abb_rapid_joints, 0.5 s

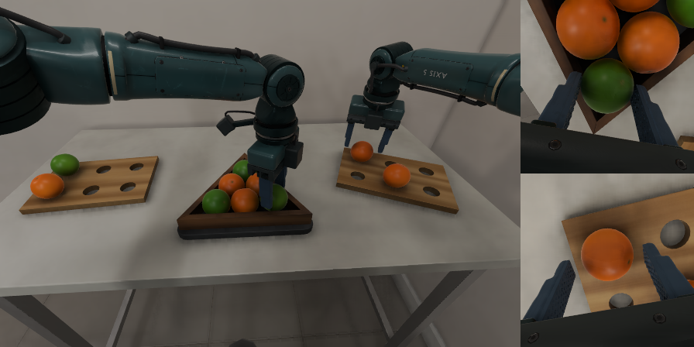R joints 106 31 -116 54 -75 78 -135, 639 -306 61, 15 -7 -99, -42 -91 0, 71. L joints 112 2 -109 77 116 -78 129, 464 -53 69, 0 -1 -100, 86 -51 0, 52. Torso joints 263. Base. Head -4 38. Camera 116 -5 384, 79 -5 -61, -6 -100 0
T_ROB_R: MoveAbsJ [106.3,30.6,-115.7,53.6,-75.2,78.1,-135.1], vmax, fine, tool0;
T_ROB_R: g_MoveTo 70.9;
T_ROB_L: MoveAbsJ [111.9,1.7,-108.8,77.0,116.2,-78.0,128.6], vmax, fine, tool0;
T_ROB_L: g_MoveTo 52.1;
Set_torso [262.7];
Set_base [0.0,0.0,0.0];
Set_head [-3.6,37.7];

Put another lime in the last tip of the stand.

T_ROB_R: MoveAbsJ [104.0,30.4,-115.8,52.9,-75.9,75.8,-135.3], vmax, fine, tool0;
T_ROB_R: g_MoveTo 46.9;
T_ROB_L: MoveAbsJ [111.1,1.7,-109.2,77.4,115.4,-77.1,129.2], vmax, fine, tool0;
T_ROB_L: g_MoveTo 71.1;
Set_base [-0.1,0.0,0.0];
Set_head [-3.4,37.7];
